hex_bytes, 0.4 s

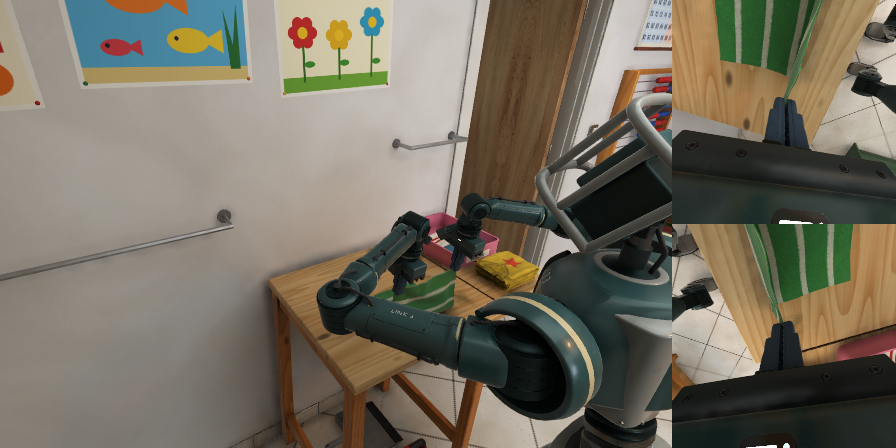R 366 598 971, -7 99 15, -53 -16 84, 2. L 175 598 849, -8 99 15, 52 17 -84, 2. Base. Camera 762, 0 43 90, 100 -1 0

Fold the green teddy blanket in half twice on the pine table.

8129DA99B90D7F87FAFF27F463A99C6FE801801FFF800800800
